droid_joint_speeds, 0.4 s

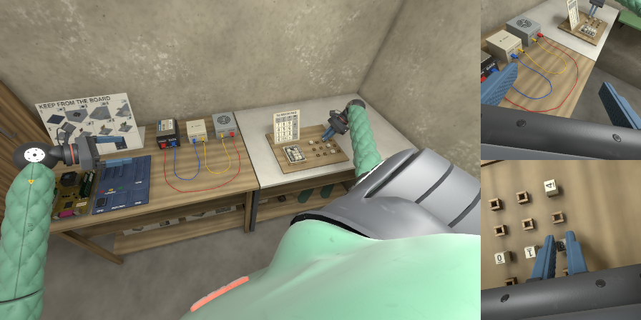R joints 5 43 38 57 56 -103 67, 498 -923 49, 19 46 -87, 92 -38 0, 15. L joints 28 21 -25 106 -94 77 -49, 732 1 337, -1 -91 -42, -100 2 -1, 110. Torso joints 945. Base. Camera 123 -52 839, 51 -38 -77, -59 -81 0

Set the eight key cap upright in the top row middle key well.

[-0.12, -0.23, 0.25, 0.53, -0.06, 0.01, 0.70, 0.91, 0.00, 0.00, 0.00, 0.00, 0.00, 0.00, 0.00, 0.00, 0.000, 0.000, 0.000, 0.000]
